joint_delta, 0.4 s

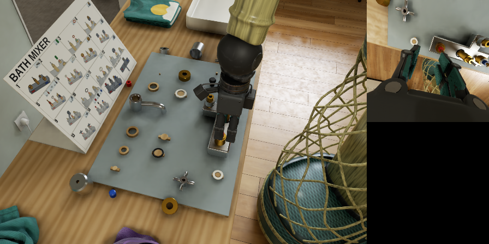R joints 135 -15 19 116 -9 -17 64, 596 18 167, -1 0 -100, -53 -85 0, 45. Torso joints 815. Camera 845 462 797, -18 -60 -78, -96 29 0

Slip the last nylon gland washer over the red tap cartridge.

R417468505420416505603500 T499
